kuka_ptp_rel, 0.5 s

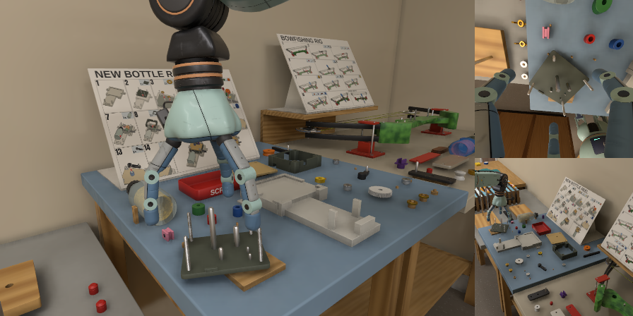R joints -13 55 45 2 78 148, 626 158 79, -10 4 -99, -72 -70 4, 132, tips 0 -75 147, 64 37 146, -64 37 146. Torso joints 283. Base. Camera 412 456 243, 48 -84 -26, -87 -50 -1

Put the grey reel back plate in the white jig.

PTP_REL {A1 -0.16, A2 1.95, A3 4.06, A4 -0.01, A5 -5.97, A6 -0.48}
GRIP(132.4)
